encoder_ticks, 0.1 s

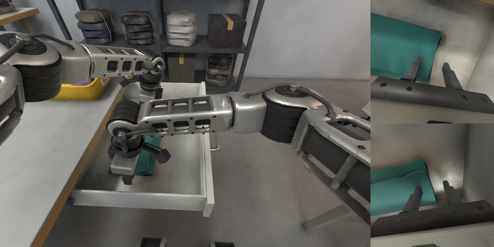R joints 78 -8 -96 85 -103 73 4, 332 169 644, 0 20 -98, -100 -1 0, 50. L joints 92 12 -120 50 -78 76 -53, 583 172 645, 0 20 -98, 100 0 1, 50. Torso joints 190. Base. Head 3 46. Camera 121 4 1064, 70 4 -72, 5 -100 0
2931,1953,955,3012,882,2881,2094,50,3097,2182,682,2616,1158,2908,1443,50,190,0,0,2048,2081,2570

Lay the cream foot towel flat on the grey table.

2936,1954,969,3020,909,2900,2091,50,3107,2184,686,2618,1151,2897,1443,50,190,0,0,2048,2080,2569
